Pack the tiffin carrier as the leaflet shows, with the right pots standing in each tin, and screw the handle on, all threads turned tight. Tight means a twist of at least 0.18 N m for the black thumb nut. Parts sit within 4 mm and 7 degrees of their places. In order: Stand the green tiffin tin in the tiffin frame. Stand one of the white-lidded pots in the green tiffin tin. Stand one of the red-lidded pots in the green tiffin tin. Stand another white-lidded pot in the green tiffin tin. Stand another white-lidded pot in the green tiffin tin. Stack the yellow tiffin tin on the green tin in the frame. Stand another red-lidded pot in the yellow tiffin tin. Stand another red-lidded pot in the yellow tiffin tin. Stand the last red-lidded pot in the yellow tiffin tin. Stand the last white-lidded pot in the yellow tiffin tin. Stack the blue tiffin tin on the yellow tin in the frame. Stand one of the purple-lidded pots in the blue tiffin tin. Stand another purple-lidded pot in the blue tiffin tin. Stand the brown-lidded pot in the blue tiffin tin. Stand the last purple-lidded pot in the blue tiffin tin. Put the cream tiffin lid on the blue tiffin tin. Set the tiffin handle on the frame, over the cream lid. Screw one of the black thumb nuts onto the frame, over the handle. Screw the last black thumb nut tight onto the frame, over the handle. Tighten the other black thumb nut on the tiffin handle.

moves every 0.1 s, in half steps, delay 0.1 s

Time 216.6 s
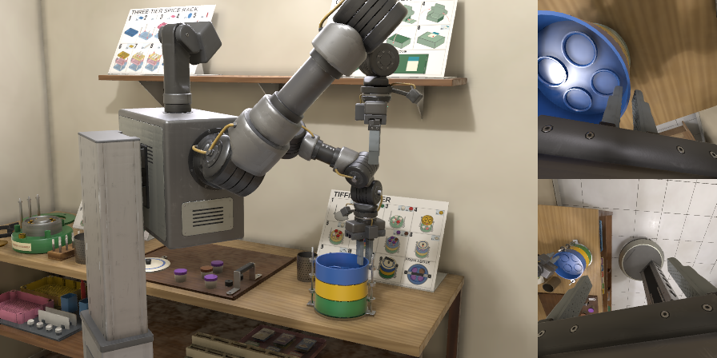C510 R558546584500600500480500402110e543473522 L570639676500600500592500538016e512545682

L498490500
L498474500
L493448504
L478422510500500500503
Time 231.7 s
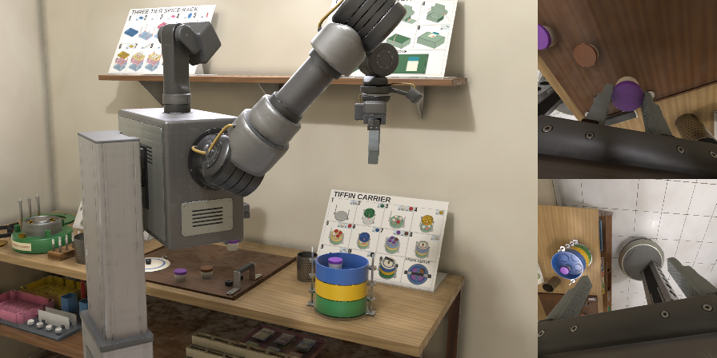C510 R558546584500600500480500402110e543473522 L472641735500600500589500546041e418543753

L598474439
L598476439
L598474439
L598476439
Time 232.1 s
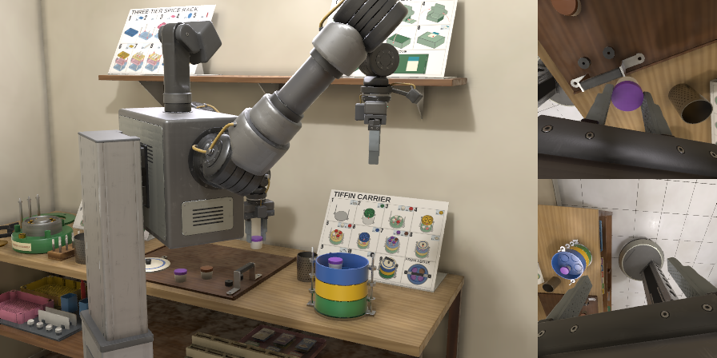C510 R558546584500600500480500402110e543472522 L492635723500600500589500546041e442539750

L600474438
L598476439
L598476439
L596476437e594482440
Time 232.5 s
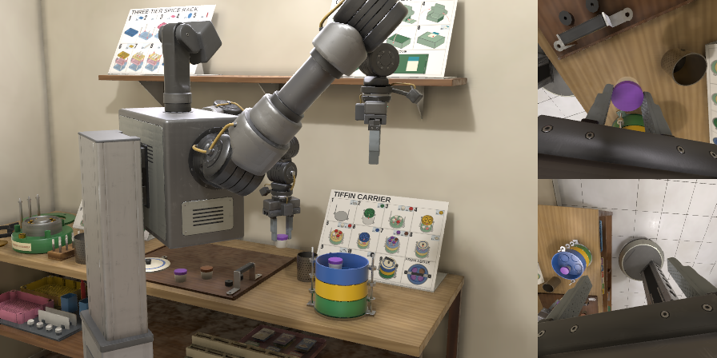C510 R558546584500600500480500402110e543472522 L510631712500600500589500546041e464537742

L593474436e589476435
L592474432e588468425
L591474426e583468420
L584476422
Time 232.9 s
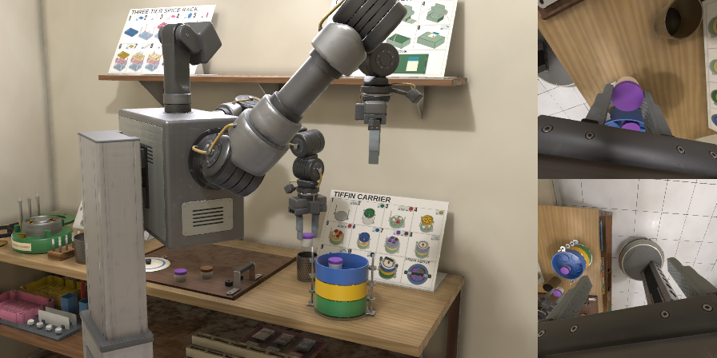C510 R558546584500600500480500402110e543473522 L531625696500600500589500546041e483532729

L576476415
L570474409
L563478406
L556490402
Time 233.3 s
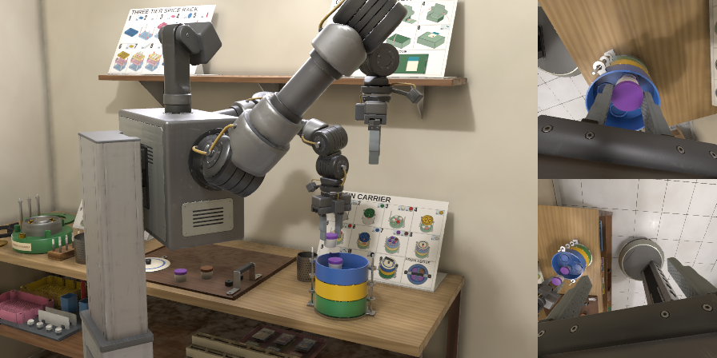C510 R558546584500600500480500402110e543473522 L547621679500600500589500546041e497529711

L548510404
L535550423
L523582451
L509582479
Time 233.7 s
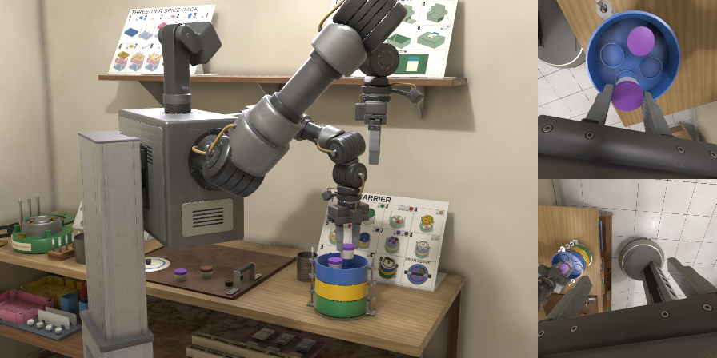C510 R558546584500600500480500402110e543473522 L556626661499600500589500546041e508533693

L503564495
L500544502
L498528500
L498512500
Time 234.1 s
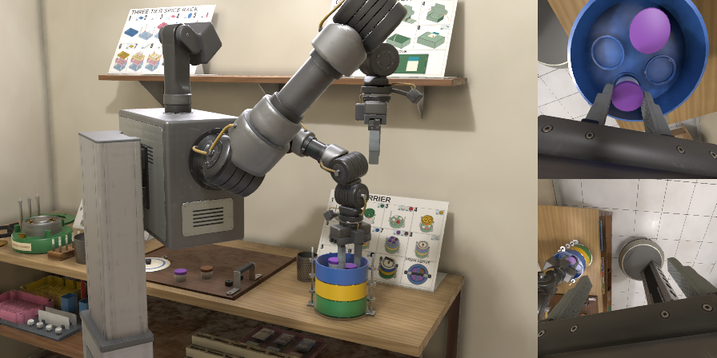C510 R558546584500600500480500402110e543473522 L557638659500600500589500546041e510542689

L500504500
hold
hold
hold
hold
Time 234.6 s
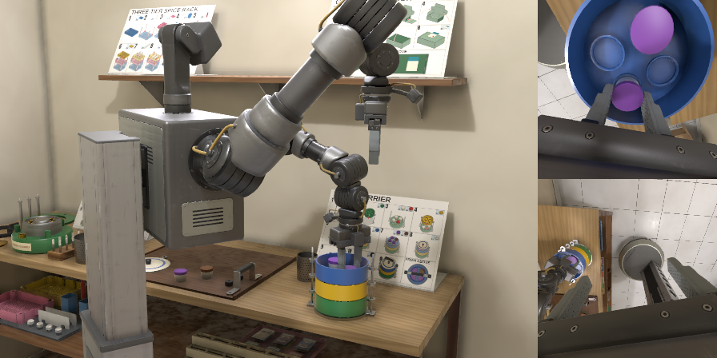C510 R558546584500600500480500402110e543473522 L557639659500600500589500546041e510544689

L500500500500500500510
hold
hold
hold
L500498500
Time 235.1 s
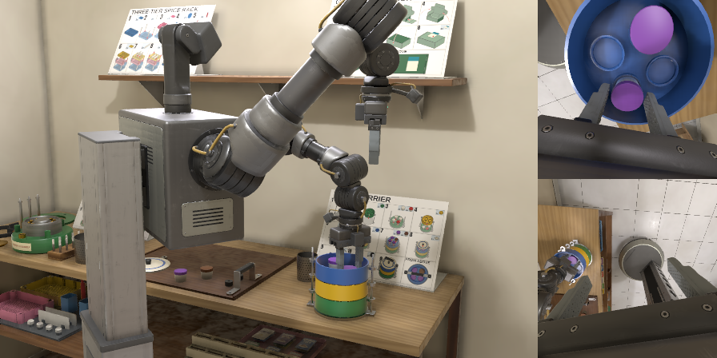C510 R558546584500600500480500402110e543473522 L557639659500600500589500546051e510544689

L500484500
L500464500
L498434500
L495412503
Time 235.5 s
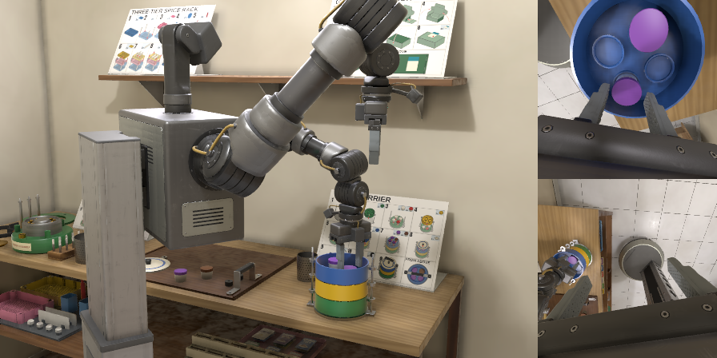C510 R558546584500600500480500402110e543473522 L557635659500600500589500546051e510541689

L478408518
L456426538e468426553
L433466556e458446572
L420504567
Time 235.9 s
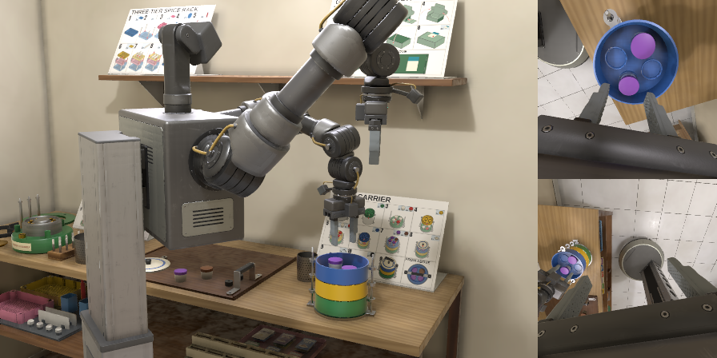C510 R558546584500600500480500402110e543473522 L551618664501600501589499546051e506528696

L414528571499498502500
L415532573
L414532571
L414530569
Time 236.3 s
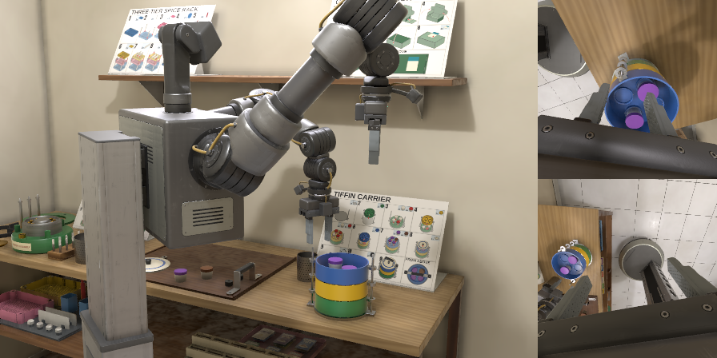C510 R558546584500600500480500402110e543473522 L534623679500600500589500546051e495527714

L413528567
L413530567
L413530567e427514563
L411530563500500500503e424514558
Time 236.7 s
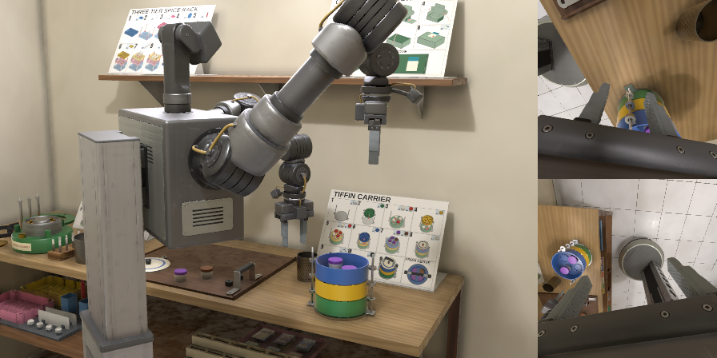C510 R558546584500600500480500402110e543473522 L516629692500600500589500546051e481531730

L408530562e419516555
L407530558500498500500
L407530556
L404532555
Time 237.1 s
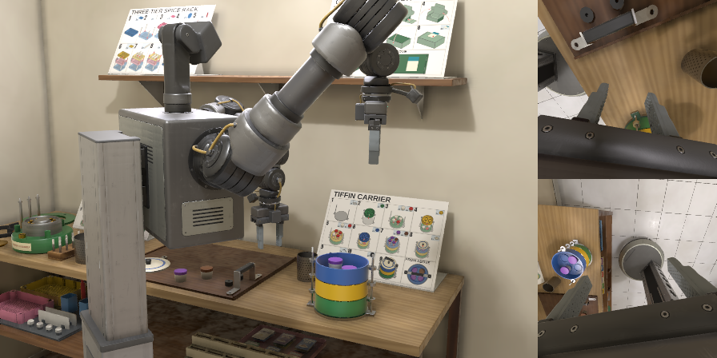C510 R558546584500600500480500402110e543473522 L498635705500600500588500547054e464534742

L406530552
L403530551e387536536
L403530549e379538528
L401530549e379526520
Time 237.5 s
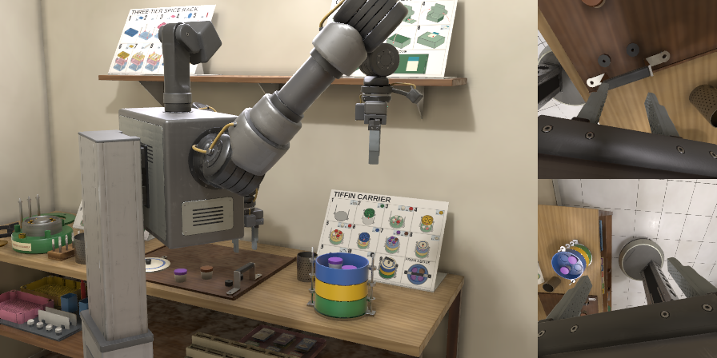C510 R558546584500600500480500402110e543472522 L478642715500600500588500547054e443540750

L403530549e373530511
L405528548500498500500e370530501
L405532548
L414534542
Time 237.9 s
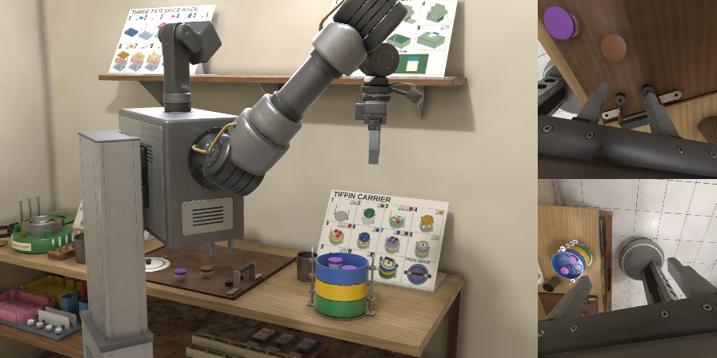C510 R558546584500600500480500402110e543472522 L458648726500600500588500548054e417546753

L441532529
L471530515
L491520506
hold
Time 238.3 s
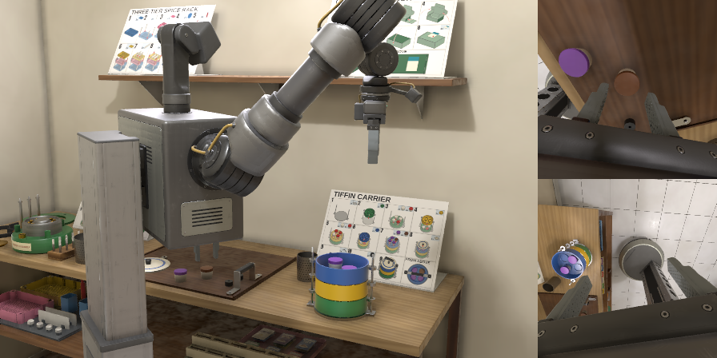C510 R558546584500600500480500402110e543473522 L448654731500600500588500548054e402549751

hold
hold
hold
hold
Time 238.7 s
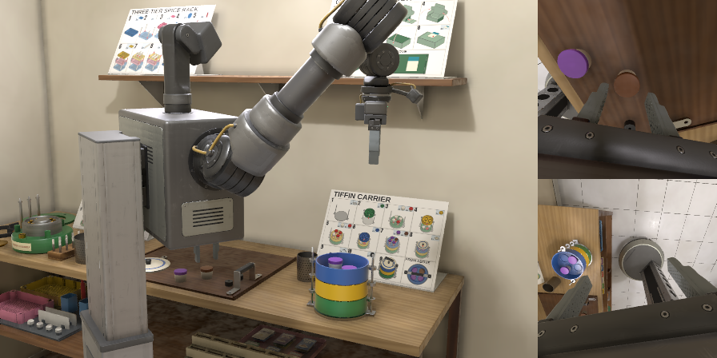C510 R558546584500600500480500402110e543473522 L448655731500600500588500548054e402549751

L500508500
L500520498
L500534498
L500540500
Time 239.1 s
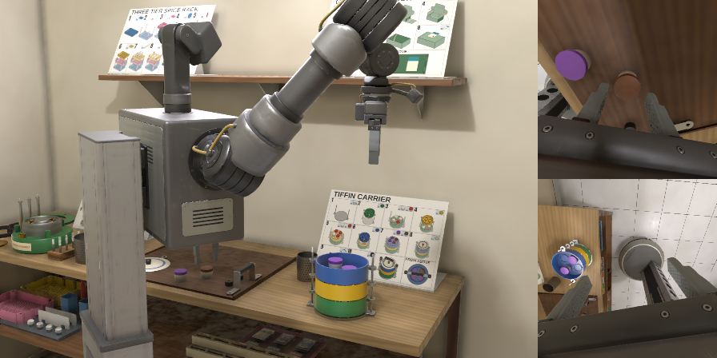C510 R558546584500600500480500402110e543473522 L448657731500600500588500548054e402550751

L498536500
L498526500
L500514500
hold
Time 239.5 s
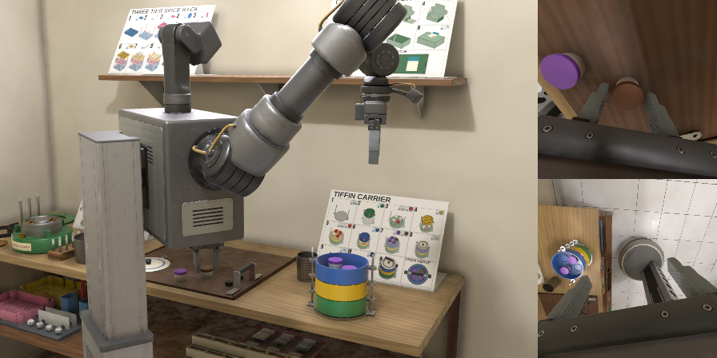C510 R558546584500600500480500402110e543473522 L447664731500600500588500548054e405553751

hold
L500498500500500500460
L500498500500500500460
L500500500500500500460
L500500500500500500460
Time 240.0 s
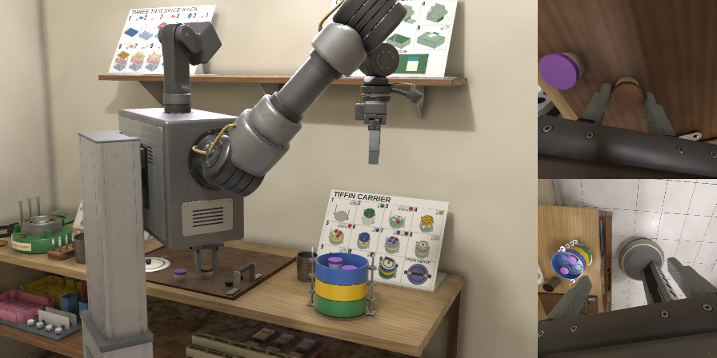C510 R558546584500600500480500402110e543473522 L447664731500600500588500548042e406553751

L500498498500500500490
L500484498500500500490
L504466499500498500490
L519438493500490500500
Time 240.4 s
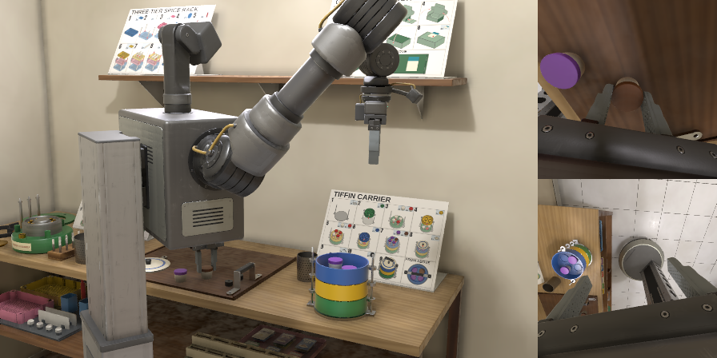C510 R558546584500600500480500402110e543473522 L447663731500600500588500548041e405553751

L535420485500480500500
L558422475500474502500
L578438466500472502500
L596454462500470502500
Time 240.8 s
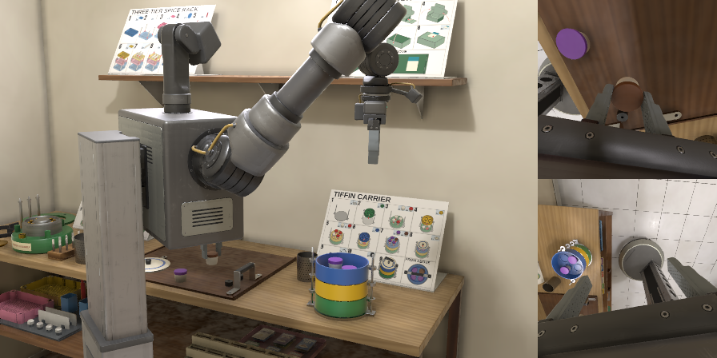C510 R558546584500600500480500402110e543473522 L454649728501600500582500558041e407548752

L601464461500470500500
L603470458500470500500e626482492
L602472456500472500500e622478486
L601472457500472500500
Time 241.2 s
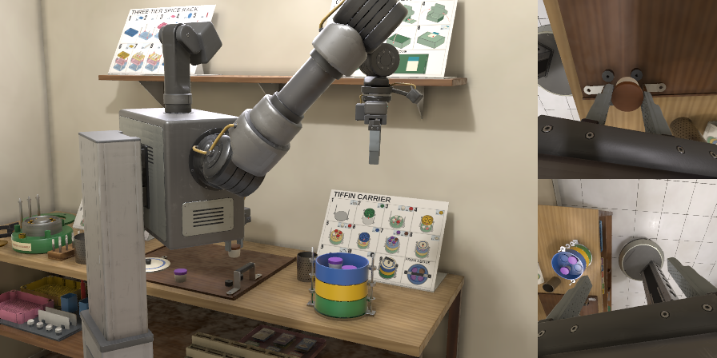C510 R558546584500600500480500402110e543473522 L474641720500600500568500574041e430545752

L601472457500470500500
L602472456500470500500
L602472456500470500500e600480463
L603472458500470498500e601464450
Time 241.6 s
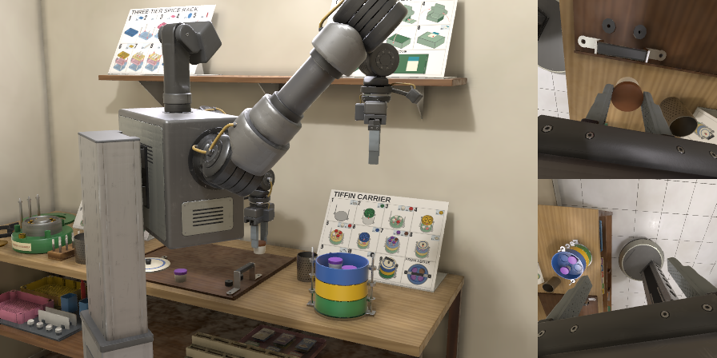C510 R558546584500600500480500402110e543473522 L495636711499600500551500586041e453542747

L601472459500472498500e591462451
L601472457501472498500
L600472455500472500500
L600472453500470500500e586470429
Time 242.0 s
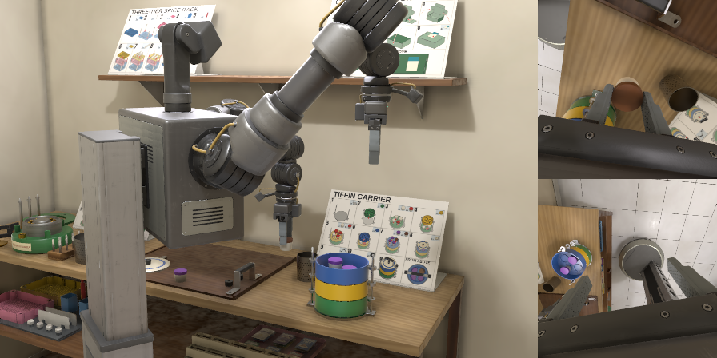C510 R558546584500600500480500402110e543472522 L515630703500600500532500595041e472536737

L597472451500470500500e579464427
L596470447501470498500
L593472444501472498500
L590472441500472500500
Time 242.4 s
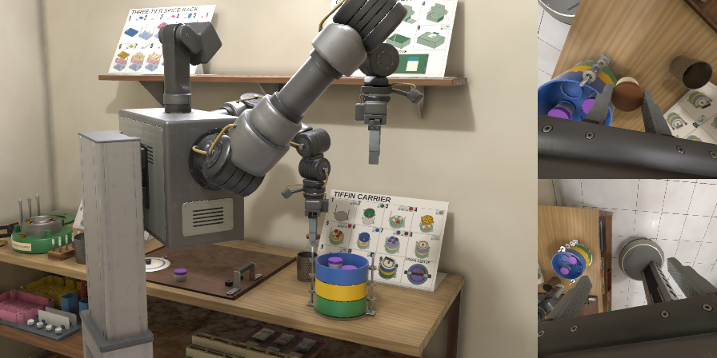C510 R558546584500600500480500402110e543473522 L536624692500600500511500599041e489530722

L589476435500470500500e565484406
L585492434500470500500e562494400
L579514435501472498500e556514402
L556552451501476498500
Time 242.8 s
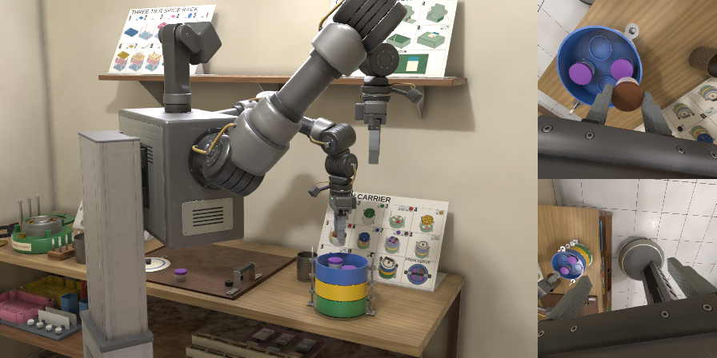C510 R558546584500600500480500402110e543473522 L554620680499600500490500600041e502529704

L533582473501482498500
L512582491500490498500
L504562501
L499540502
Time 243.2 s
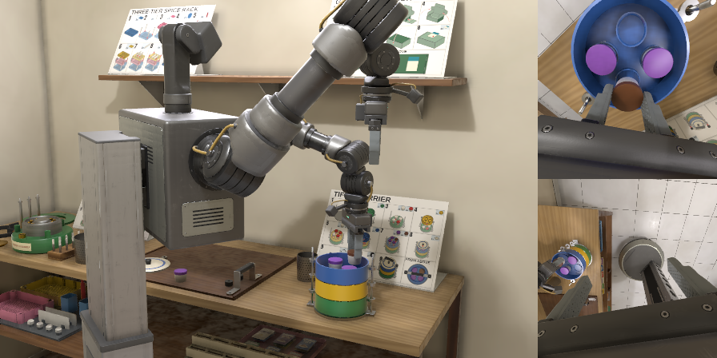C510 R558546584500600500480500402110e543473522 L562633672500600500477500597041e509540692

L498526500500500500500
L498512500
hold
hold
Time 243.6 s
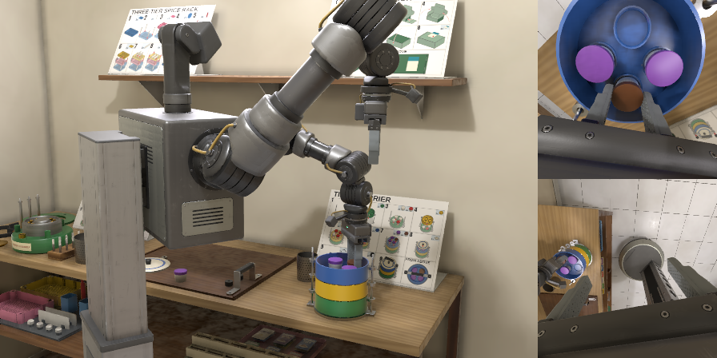C510 R558546584500600500480500402110e543473522 L562639672500600500477500597041e509544691

hold
L498500500
hold
L500500498500500500510
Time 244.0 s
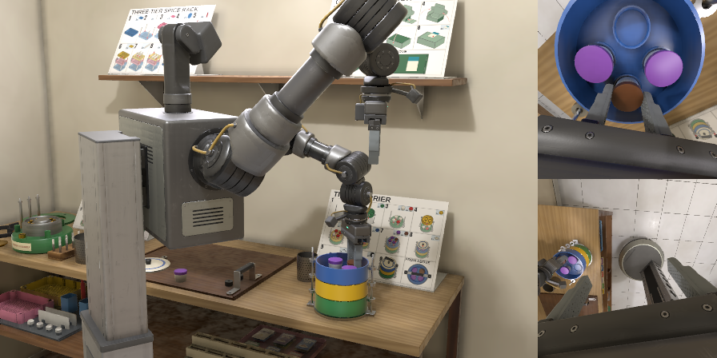C510 R558546584500600500480500402110e543473522 L562639673500600500477500597041e509544691

hold
L500500500
hold
L500490500
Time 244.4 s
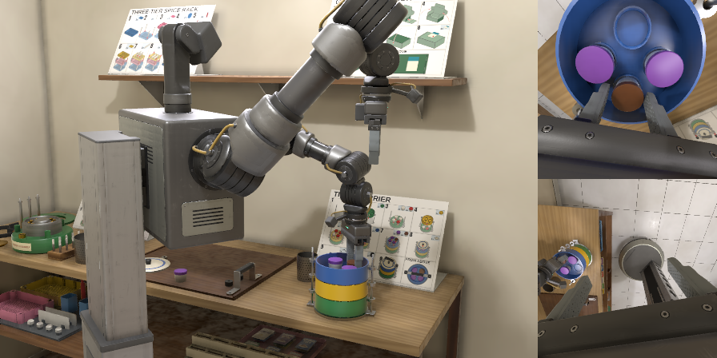C510 R558546584500600500480500402110e543473522 L562639672500600500477500597051e509544691

L500474500
L492450508
L477430524
L458434545
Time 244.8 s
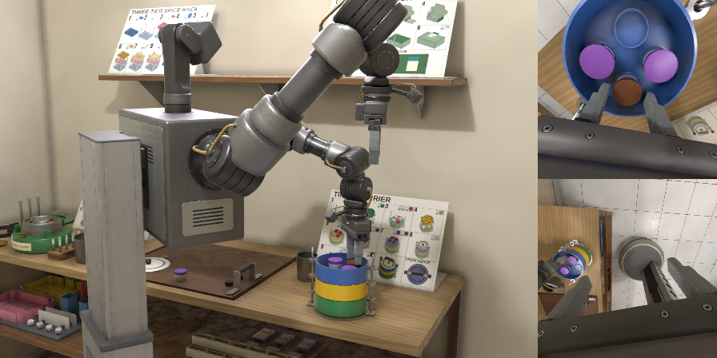C510 R558546584500600500480500402110e543473522 L562636673500600500477500597051e508540693

L436464565
L420496575
L412514577
L408520568500498502500
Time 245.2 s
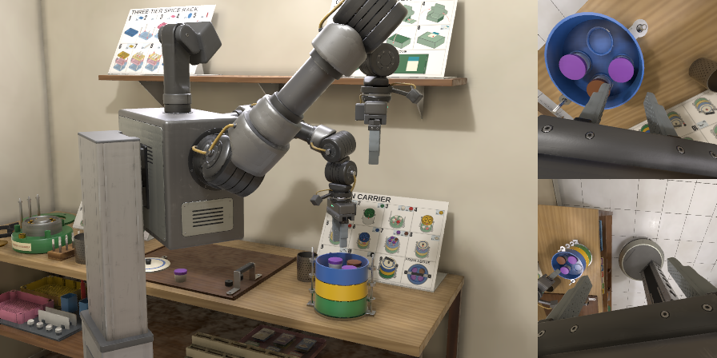C510 R558546584500600500480500402110e543473522 L550626685501600500477500597051e499533710

L401522559
L397522550
L396522544
L392522539
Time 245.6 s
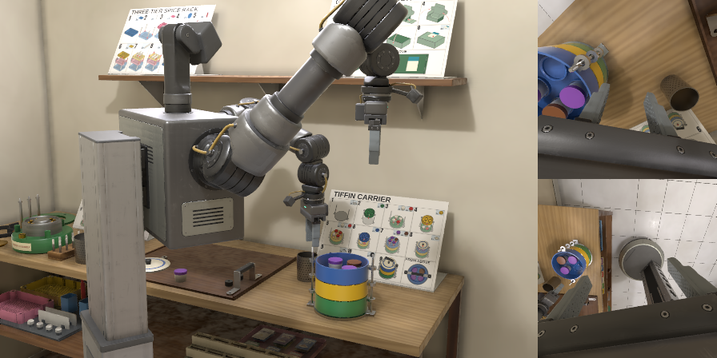C510 R558546584499600500480500402110e543473522 L530630697500600501476500597051e484535727

L391522535
L390522529498500500503
L387522528
L389522525
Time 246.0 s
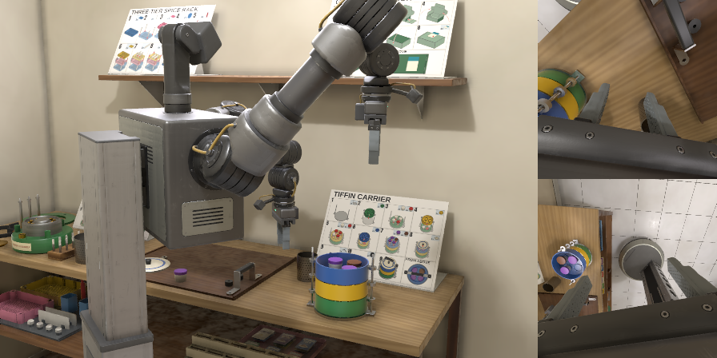C510 R558546584500600500480500402110e543473522 L508635705500600500476500597054e467538740

L389522525500498502500
L387522526
L387522526
L389522525
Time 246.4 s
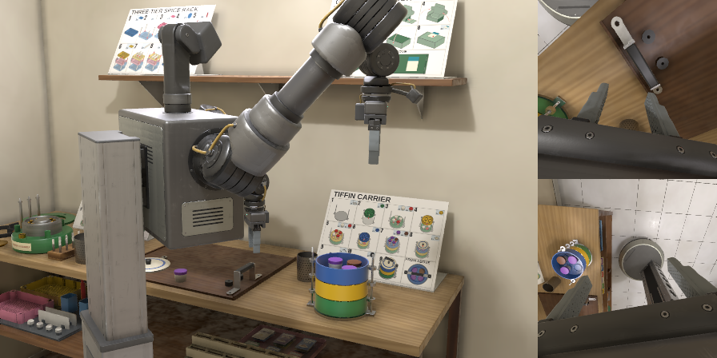C510 R558546584500600500480500402110e543473522 L488639710500600500475500597054e448542749

L387522526e385514518
L389522525e381512511
L389522525e369514504
L389524525e358520494
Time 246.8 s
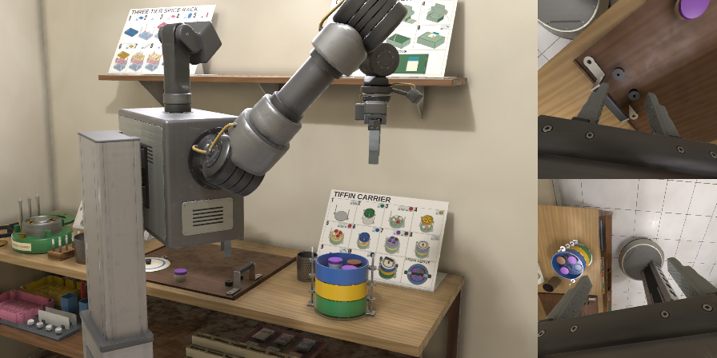C510 R558546584500600500480500402110e543473522 L462644716500600500475500597054e424545753

L389522525500498500500e353520479
L389524525e357510470
L393524526
L415528521
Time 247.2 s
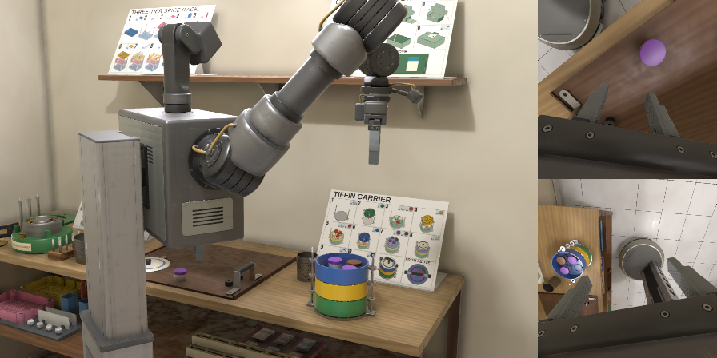C510 R558546584500600500480500402110e543473522 L439649721500600500475500597054e395549749

L447530511
L477524506
L495512503
hold
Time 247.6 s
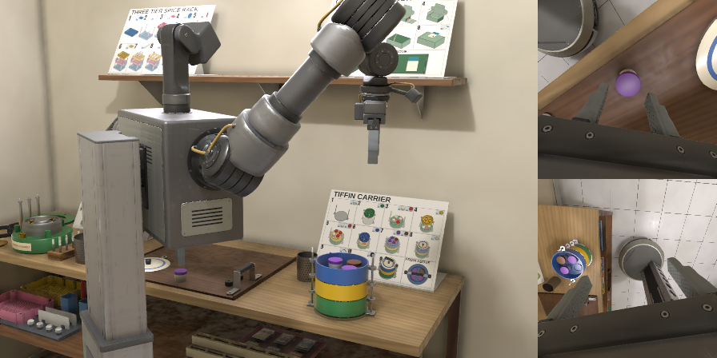C510 R558546584500600500480500402110e543473522 L427654724500600500475500597054e381548744

hold
hold
hold
L502508500
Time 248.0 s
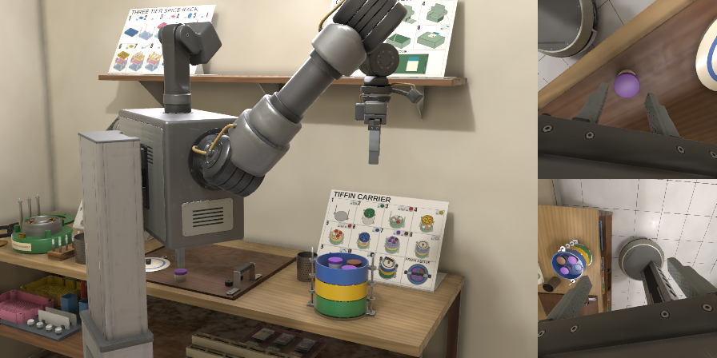C510 R558546584500600500480500402110e543473522 L426655724500600500474500597054e381548744

L502520500
L500532498
L500540498
L500536500
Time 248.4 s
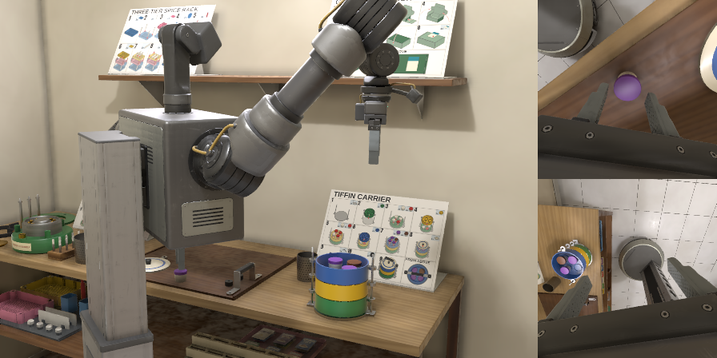C510 R558546584500600500480500402110e543473522 L427658724500600500474500597054e384549745

L500526500
L500512500
L500504500
hold
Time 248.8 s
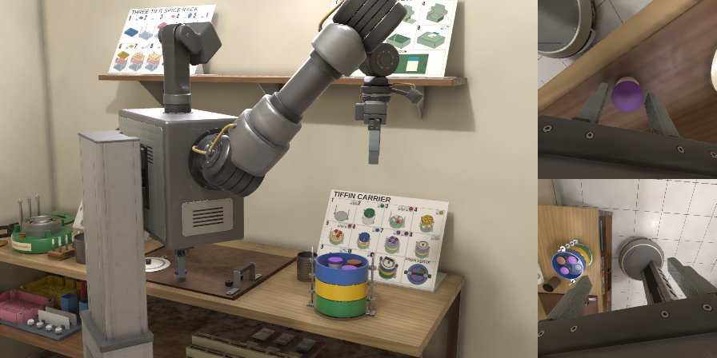C510 R558546584500600500480500402110e543473522 L427664724500600500474500597054e387551747

L500500498500500500460
L500500500500500500460
L500500500500500500460
L500500500500500500490
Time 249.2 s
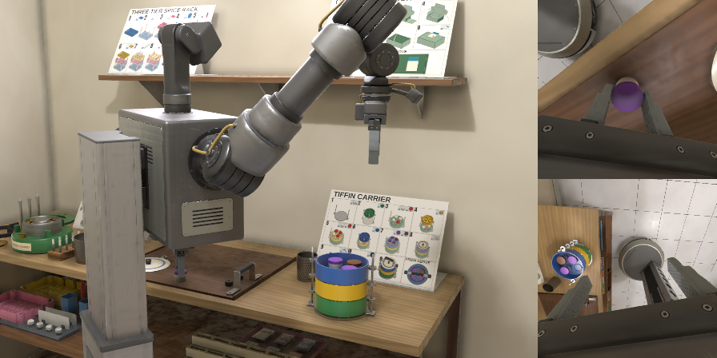C510 R558546584500600500480500402110e543473522 L427664724500600500474500597042e387551747

L500496500500500500490
L500482500500500500490
L503462497
L520434491
L541416484
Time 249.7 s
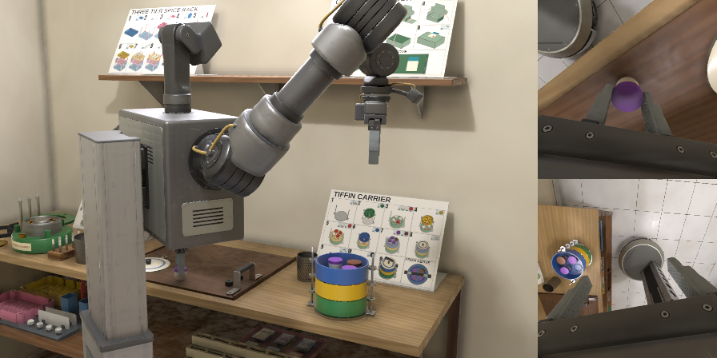C510 R558546584500600500480500402110e543473522 L427661724500600500475500597041e385550746

L567420477
L587432468
L602448464
L606460463
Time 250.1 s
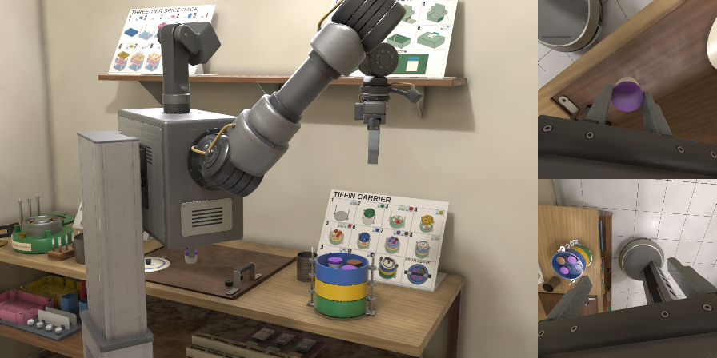C510 R558546584500600500480500402110e543473522 L439645719500600500474500597041e393548749

L608466461
L609464457e656476505
Re502500500 L607464457e651458494
Re500500500 L605464458e642448481
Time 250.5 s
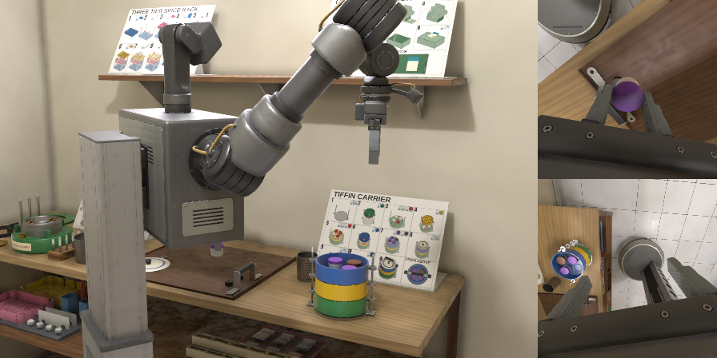C510 R558546584500600500480500402110e543473522 L461637711500600500474500597041e424546753

L604466456e629452472
L603466452
L603464450
L601464448
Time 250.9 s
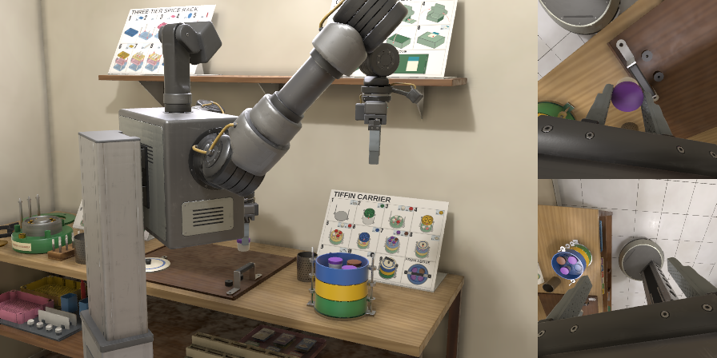C510 R558546584500600500480500402110e543472522 L482630702499600500474500597041e452536747

L600464444e599450443
L597466443e595446435
L597464441e583456436
L596464439
